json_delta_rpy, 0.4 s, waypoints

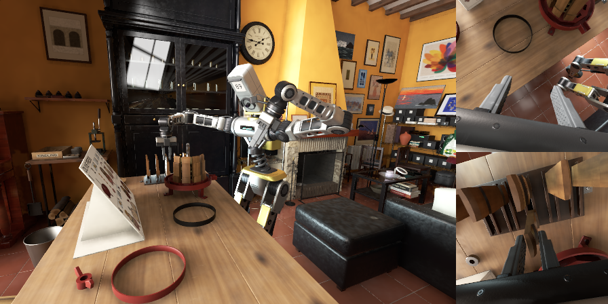R 484 -279 143, 0 0 -100, -94 33 0, 21. L 404 332 306, 20 -43 -88, -91 -42 0, 62. Base. Camera 998 864 425, -64 -74 -20, -76 65 2

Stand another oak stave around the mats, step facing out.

{"right": {"position": {"x": -0.1, "y": 0.0, "z": 5.2}, "rotation": {"roll": 0.0, "pitch": 0.0, "yaw": 0.1}, "grip": 0.00}, "left": {"position": {"x": 0.0, "y": 0.0, "z": -0.1}}, "base": {"forward": -0.1, "left": 0.0, "turn_left": 0.0}}
